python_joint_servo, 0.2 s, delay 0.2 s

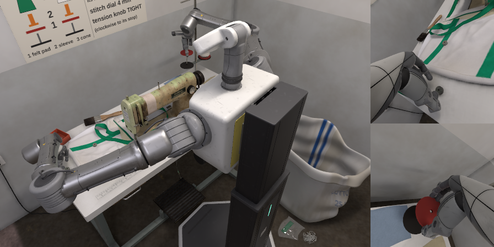R joints 63 68 -50 68 -126 77 -122, 743 -503 970, -1 1 -100, 72 -70 -2, 70, tips 12 8 134, 26 94 136, 7 94 136, -11 47 60. L joints 40 72 -52 90 99 -43 -32, 645 438 797, 0 0 -100, -69 73 0, 17, tips 16 -27 122, 18 -74 123, 7 -47 80, -11 -43 71. Torso joints 690. Base. Camera -370 646 1776, 53 -53 -66, -73 -68 -4
right.servo_j([1.095, 1.182, -0.865, 1.187, -2.204, 1.339, -2.131])
right.gripper.move(0.070)
right.move_thumb(0.012, 0.008, 0.134)
right.move_index(0.026, 0.094, 0.136)
right.move_middle(0.007, 0.094, 0.136)
right.move_ring(-0.011, 0.047, 0.060)
left.servo_j([0.699, 1.262, -0.916, 1.574, 1.726, -0.745, -0.564])
left.gripper.move(0.017)
left.move_thumb(0.016, -0.027, 0.122)
left.move_index(0.018, -0.074, 0.123)
left.move_middle(0.007, -0.047, 0.080)
left.move_ring(-0.011, -0.043, 0.071)
torso.move(0.690)
base.move(0.000, 0.000, 0.000)

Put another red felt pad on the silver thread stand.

right.servo_j([1.089, 1.178, -0.869, 1.191, -2.223, 1.326, -2.114])
right.gripper.move(0.055)
right.move_thumb(0.012, 0.020, 0.133)
right.move_index(0.025, 0.090, 0.136)
right.move_middle(0.007, 0.087, 0.134)
left.servo_j([0.699, 1.261, -0.916, 1.572, 1.728, -0.746, -0.565])
left.move_middle(0.007, -0.047, 0.079)
